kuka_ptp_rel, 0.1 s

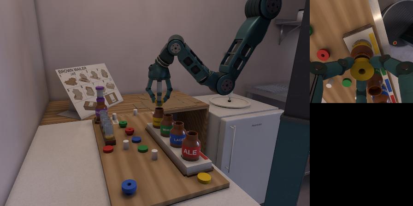R joints -54 21 114 -27 -102 -150, 365 307 1076, 0 0 -100, -99 -17 0, 32, tips 0 -22 152, 21 12 151, -22 13 152. Torso joints 821. Base. Camera -162 963 1314, 62 -73 -28, -77 -64 0

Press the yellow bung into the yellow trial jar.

PTP_REL {A1 -0.20, A2 -0.11, A3 0.01, A4 -0.12, A5 0.03, A6 0.17}
GRIP(16.8)
SET_thumb({thumb_x 0.0, thumb_y -1.5, thumb_z 1.5})
SET_index({index_x 2.0, index_y 1.5, index_z 2.0})
SET_middle({middle_x -1.5, middle_y 1.0, middle_z 2.0})
